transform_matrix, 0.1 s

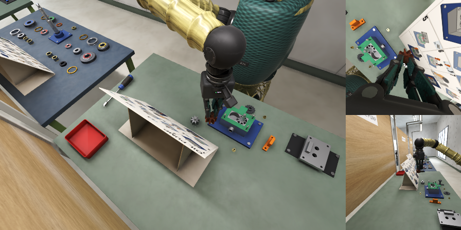R 684 5 211, 0 0 -100, 55 -83 0, 13. Base. Camera 992 86 674, -41 -33 -85, -52 85 -8
matrix: 0.833 0.553 0.001 0.684 0.553 -0.833 0.001 0.005 0.001 0.000 -1.000 0.211; gripper: 0.013
base: 0.000 0.000 0.000

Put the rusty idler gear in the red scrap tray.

matrix: 0.838 0.546 0.001 0.684 0.546 -0.838 0.001 0.005 0.001 0.000 -1.000 0.225; gripper: 0.000
